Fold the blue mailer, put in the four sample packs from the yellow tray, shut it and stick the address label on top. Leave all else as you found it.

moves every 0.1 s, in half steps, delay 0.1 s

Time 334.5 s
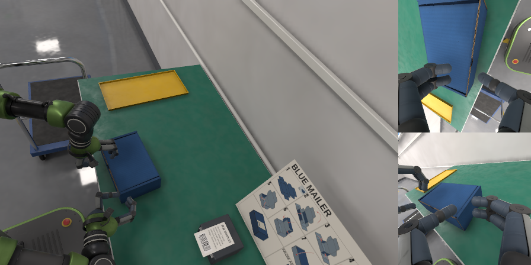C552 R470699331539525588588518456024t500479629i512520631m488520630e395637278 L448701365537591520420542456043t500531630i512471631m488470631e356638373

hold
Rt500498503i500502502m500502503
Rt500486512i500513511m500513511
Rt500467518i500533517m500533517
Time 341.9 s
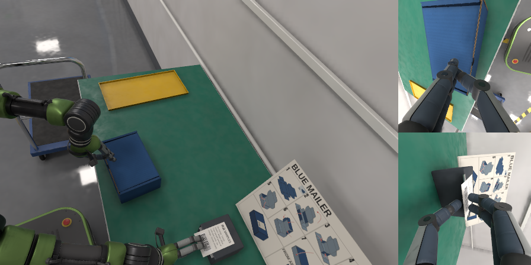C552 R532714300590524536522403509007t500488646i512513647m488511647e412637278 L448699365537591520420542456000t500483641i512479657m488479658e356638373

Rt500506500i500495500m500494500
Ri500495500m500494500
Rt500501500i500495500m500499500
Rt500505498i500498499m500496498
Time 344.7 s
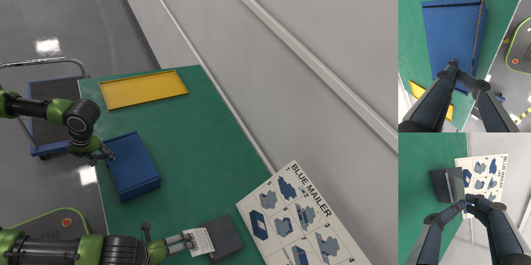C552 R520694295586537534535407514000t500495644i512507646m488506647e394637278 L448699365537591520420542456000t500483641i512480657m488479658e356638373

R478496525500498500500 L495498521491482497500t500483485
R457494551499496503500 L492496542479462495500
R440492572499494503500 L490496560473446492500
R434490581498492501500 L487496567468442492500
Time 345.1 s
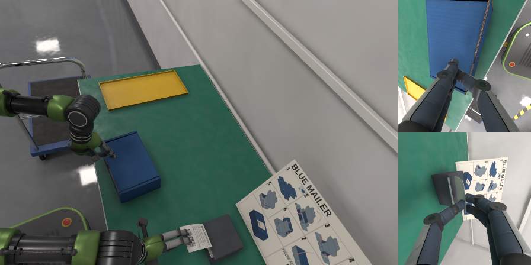C552 R514693302585539536536408515000t500495644i512507646m488506647e390636276 L447699371536592518432539438000t500483641i512480657m488479658e353638374

R432490582500492500500 L488496568468440492500
R431492580500492500500 L488494568468440492500
R433492579501492502500 L490494567468440492500
R433492579499492503500 L489494566470440491500
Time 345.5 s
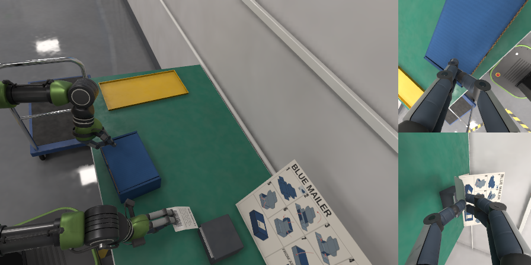C552 R504692316583539539535408517000t500495644i512507646m488506647e384635271 L445698382534593512459527413000t500483641i512480657m488479658e350638373

R433492579499492503500 L489496566470440491500
R433492579498492501500 L489496566470440491500
R433492579500492500500 L487496567468440492500
R433494579t500513494i500487494 L487496567469440494500
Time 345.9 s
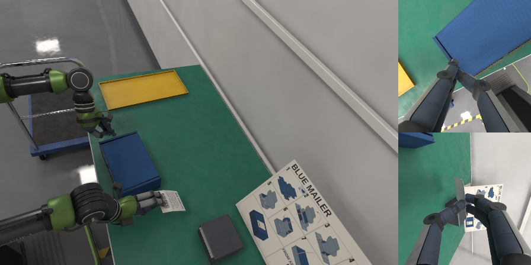C552 R493691329581540542536408519000t500495644i512507646m488506647e383634264 L444698393534594507491511401000t500483641i512480657m488479658e347638372

R434496581502494499500 L487496567469440494500
R434498581502496496500 L491496564471440493500
R431500580504496495500 L495496561472440495500
R431502580505498494500 L505496554474438501500
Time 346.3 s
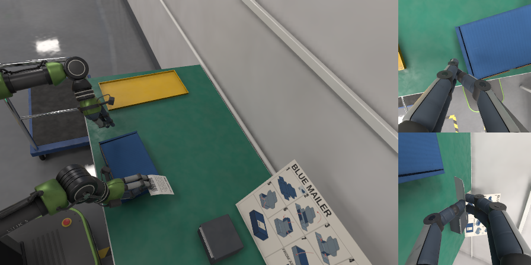C552 R484691340581539543534408519000t500495645i512507646m488506647e388634257 L443697402535594504520496402000t500483641i512480657m488479658e347638371

R431502580505498494500 L523498538480440513500
R431504580504500495500 L542498520489444527500
R433504579504500495500 L563500496495450539500
R432504578503500493500 L579502481502456549500
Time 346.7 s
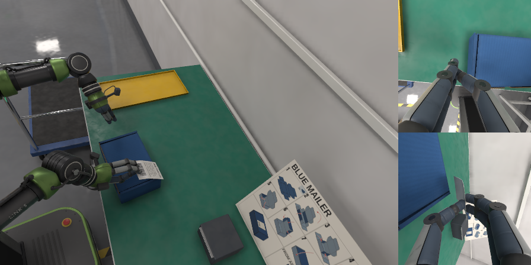C552 R473691354583535544531406517000t500495645i512507646m488506647e396635256 L448698406522597505551493414000t500483641i512480657m488479658e353638374

R433502579503498493500 L586502470504460553500
R435504575504498495500 L584502467504464553500
R452502554 L560498474504474538500
R471500529 L532496483
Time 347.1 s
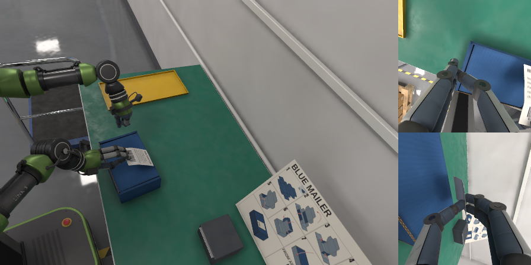C552 R464692366584531545527405515000t500495645i512507646m488506647e403636262 L461698402493599509567511427000t500483641i512480657m488479658e372635381

hold
hold
hold
hold
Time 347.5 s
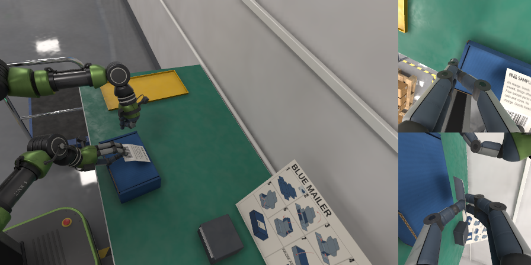C552 R462692367584531545527405515000t500495645i512507646m488506647e403636262 L462698401489599509568514428000t500483641i512480657m488479658e374635381

L500500500
hold
hold
hold
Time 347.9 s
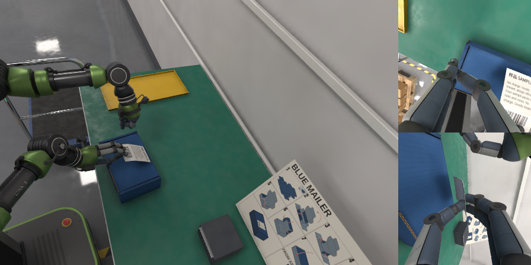C552 R462692367583531545528405515000t500495645i512507646m488506647e403636262 L462698401489599509568514428000t500483641i512480657m488480658e374635381

hold
hold
L499498498
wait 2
R498510497 L499498498
R495522496498500501500
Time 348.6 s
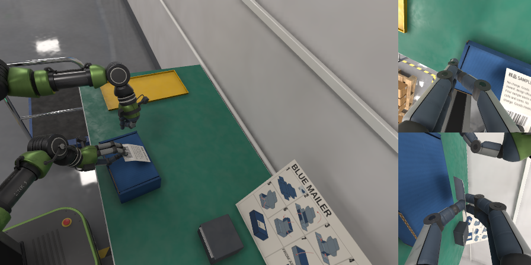C552 R462692367583531545528405515000t500495645i512507646m488506647e403636262 L462698401489599509568514428000t500483641i512480657m488480658e374635381

R494532495498500504500
R491536494496500508500
R490536492493500514500
R488536493487500521500 L501500494
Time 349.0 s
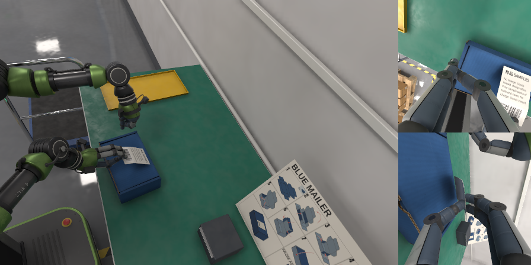C552 R461698366582535545531406517000t500495645i512507646m488506647e403637263 L462698401489599509568514428000t500483641i512480657m488480658e374635381

R487534492485500527500 L513504469506500505500
R487532492482500531500 L528508442512500511500
R486530490482500534500 L543510420517500518500
R484528491484500533500 L548512410520500518500
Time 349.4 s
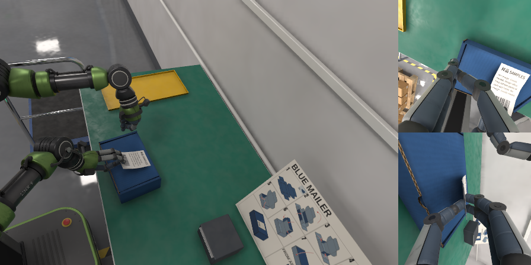C552 R459704365575552541545414525000t500495645i512507646m488506647e403637266 L465699395484598514567521429000t500483641i512480657m488480658e378634380

R487520492487500523500 L551512408520500518500
L548514407520500518500
L548514407518500516500
L545518409516500516500
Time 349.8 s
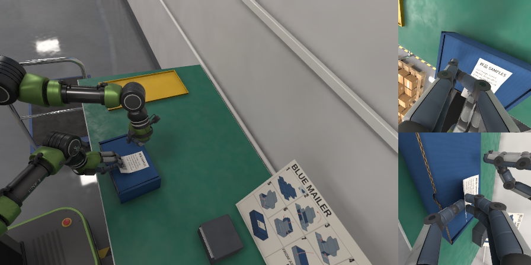C552 R458707364570561538553421529000t500495645i512507646m488506647e404637268 L472701382475594523565534432000t500483641i512480657m488480658e391629375

L540532420511500509500
L532546437
R497498499 L519546460
L508536480
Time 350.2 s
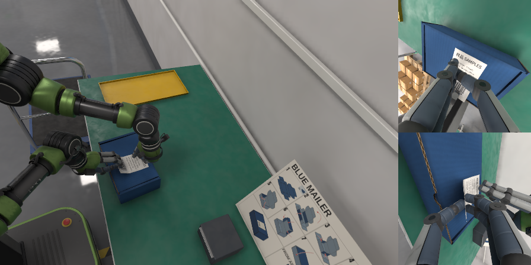C552 R458707364570561538554421529000t500495645i512507646m488506647e404637268 L479707370469591530562542434000t500483641i512480657m488480658e403622370

L500520493
hold
Li500508499m500507499
Lt500484486i500509499
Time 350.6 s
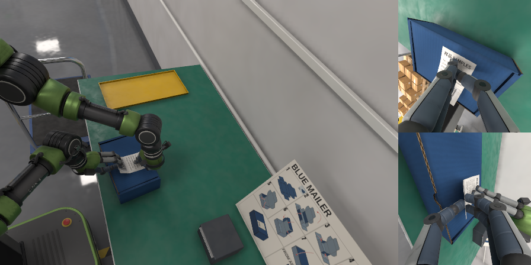C552 R458706364570561538554421529000t500494645i512507646m488506647e404637268 L480710368470591530562542434000t500483641i512479657m488479658e405621369

Li500510498
Lt500484487i500512498
Li500513498
L496506501i500514498m500507499
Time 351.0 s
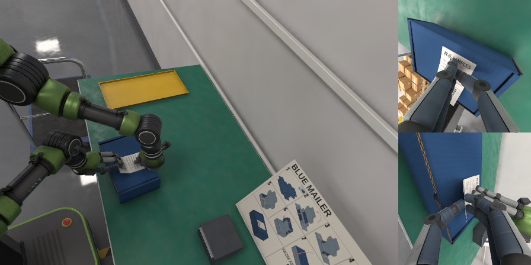C552 R458707364570561538554421529000t500494645i512507646m488506647e404637268 L480710368470590530562543434000t500483641i512479657m488479658e405621369

Lt500484488i500515497
Li500516496
hold
Rt500506498i500493497m500492497 Li500517496
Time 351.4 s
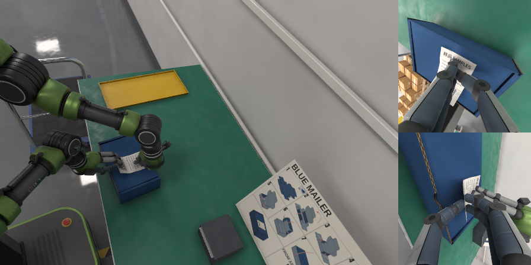C552 R458706364570561538554421529000t500494645i512507646m488506647e404637268 L480710368470590530562543435000t500482641i512479657m488479658e405621369

R497496499t500500499i500499500m500499500 Lt500486488i500515497
Rt500499500i500502500m500502500 Li500516496
R499494498t500497500i500503500m500503500 Lt500487489i500518496
Rt500497500i500504500m500504500 Li500519495
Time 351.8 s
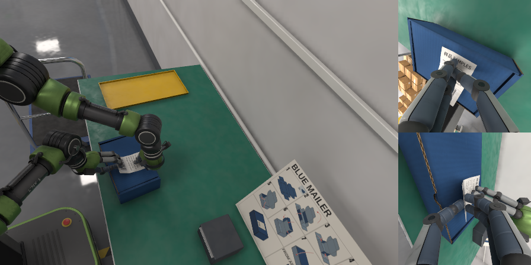C552 R457706364570561538554421529000t500492645i512508646m488508647e404637268 L480710368470590530562543435000t500481640i512479657m488478658e405621369

R499494498t500491500i500508500m500508500 Lt500487490i500521495
R492496496t500490500i500506500 Li500522495
R484496491t500490500 Lt500488490i500524494
R473498485t500493499 Lt500488491i500525494m500507498
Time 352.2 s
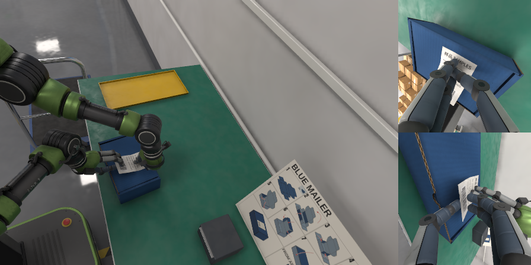C552 R458705364570561538554421529014t500483646i512515646m488514647e403637268 L480710368469590530563543435000t500481640i512480657m488479658e405621369

R465498480t500496499i500501500 Lm500507498
R460498476499500503500t500498499 Li500526494m500507498
R461494478498500504500t500500499 Li500524495m500507497
R462492480496498505500 Li500509499m500507498
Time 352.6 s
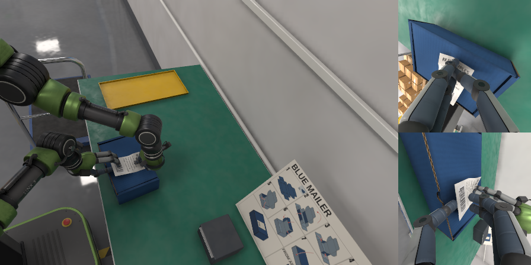C552 R453705361569561538554421529020t500479645i512516646m488516647e403637264 L480710368470590530563543435000t500482641i512482657m488479658e405621369

R463492481496498505500t500502500 Li500503500
R471492486 Li500508499
R482496491498500504500t500502501 Lt500488490i500511498m500507499
Rt500502500 Lt500488491i500513497m500508499
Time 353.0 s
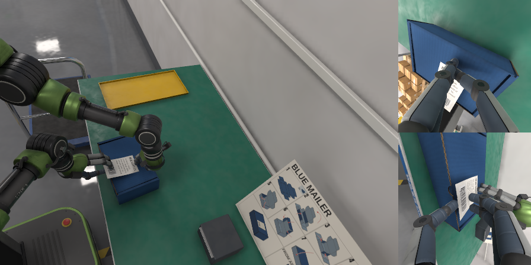C552 R448704359568564537556423531018t500481645i512516646m488516647e403636261 L480710367470591530562542434000t500481640i512479658m488480656e405621369

Rt500502500 Li500515497m500505500
Rt500502500 Li500513498m500507499
Lt500489491m500505500
Lt500489490i500514498
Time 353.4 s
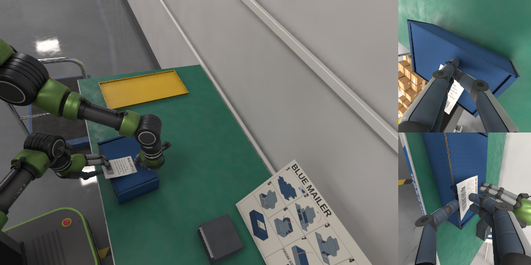C552 R447704358567564537557424531016t500483645i512516646m488516647e403636261 L480710368470591530563542434000t500481640i512480657m488479657e405621369

Li500519497m500506500
Lt500488490i500522496
Li500523495m500505499
Lt500487489i500524495m500507499
